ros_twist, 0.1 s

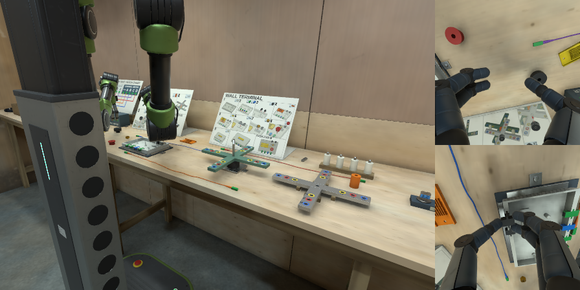R 401 150 57, -5 -1 -100, -100 6 5, 14, tips 0 -17 145, 12 16 147, -12 12 146. L 359 530 111, 0 0 -100, 31 95 0, 54, tips 0 36 134, 12 -35 135, -12 -35 136. Base. Camera -411 -757 412, 78 54 -32, 57 -82 0

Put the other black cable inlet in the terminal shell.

right_twist: {linear: {x: 0.004, y: 0.003, z: -0.022}, angular: {x: 0.00, y: 0.00, z: 0.00}}
right_gripper: {position: 0.000}
right_thumb: {thumb_x: 0.000, thumb_y: 0.000, thumb_z: 0.000}
right_index: {index_x: 0.000, index_y: 0.000, index_z: 0.000}
right_middle: {middle_x: 0.000, middle_y: 0.000, middle_z: 0.000}
left_twist: {linear: {x: 0.000, y: 0.000, z: 0.000}, angular: {x: 0.00, y: 0.00, z: 0.00}}
left_gripper: {position: 0.055}
left_thumb: {thumb_x: 0.000, thumb_y: 0.000, thumb_z: 0.000}
left_index: {index_x: 0.000, index_y: 0.000, index_z: 0.000}
left_middle: {middle_x: 0.000, middle_y: 0.000, middle_z: 0.000}
cmd_vel: {linear: {x: 0.000, y: 0.000}, angular: {z: 0.00}}
